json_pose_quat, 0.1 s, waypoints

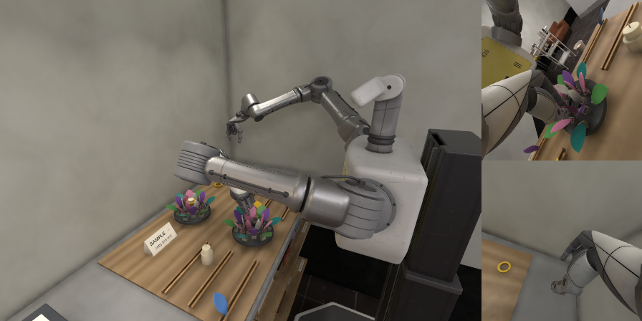R 726 -361 252, 0 0 -100, 96 -26 0, 34, tips 13 16 134, 16 86 135, 7 48 80, -11 44 71. L 463 22 94, -23 -18 -96, 87 -47 -12, 0, tips 17 -41 134, 18 -57 136, 7 -48 70, -11 -45 62. Base. Camera 101 726 641, 44 -81 -38, -88 -47 -3
{"right": {"position": [0.726, -0.361, 0.252], "rotation": [0.001, 0.795, 0.607, 0.000], "gripper": 0.034, "thumb": [0.013, 0.016, 0.134], "index": [0.016, 0.086, 0.135], "middle": [0.007, 0.048, 0.080], "ring": [-0.011, 0.044, 0.071]}, "left": {"position": [0.463, 0.022, 0.094], "rotation": [0.018, 0.845, 0.514, -0.146], "gripper": 0.000, "thumb": [0.017, -0.041, 0.134], "index": [0.018, -0.057, 0.136], "middle": [0.007, -0.048, 0.070], "ring": [-0.011, -0.045, 0.062]}, "base": [0.000, 0.000, 0.000]}

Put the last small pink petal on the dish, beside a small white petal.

{"right": {"position": [0.725, -0.362, 0.252], "rotation": [0.001, 0.798, 0.603, 0.001], "index": [0.016, 0.085, 0.135], "middle": [0.007, 0.048, 0.079]}, "left": {"position": [0.464, 0.022, 0.094], "thumb": [0.018, -0.048, 0.132], "index": [0.019, -0.049, 0.133]}, "base": [0.001, 0.000, 0.000]}
